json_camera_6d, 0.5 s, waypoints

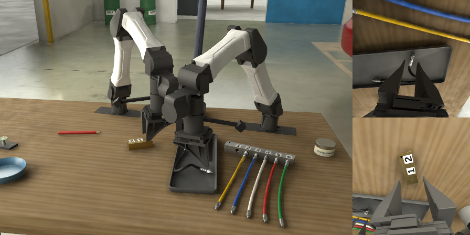R -100 55 1196, -2 91 40, -28 -39 88, 56. L 92 124 1040, 3 92 39, -40 37 -84, 30. Camera 1420, 1 -92 -40
{"right": {"position": [-0.100, 0.055, 1.196], "rotation": [-0.959, 0.098, -0.265, -0.282, -0.393, 0.875], "gripper": 0.056}, "left": {"position": [0.092, 0.124, 1.040], "rotation": [0.918, 0.129, -0.375, -0.396, 0.365, -0.842], "gripper": 0.030}}

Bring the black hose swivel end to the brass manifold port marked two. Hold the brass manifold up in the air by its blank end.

{"right": {"position": [-0.096, 0.082, 1.205], "rotation": [-0.956, 0.104, -0.274, -0.293, -0.387, 0.875], "gripper": 0.056}, "left": {"position": [0.091, 0.145, 1.045], "rotation": [0.882, 0.159, -0.444, -0.471, 0.349, -0.810], "gripper": 0.030}}
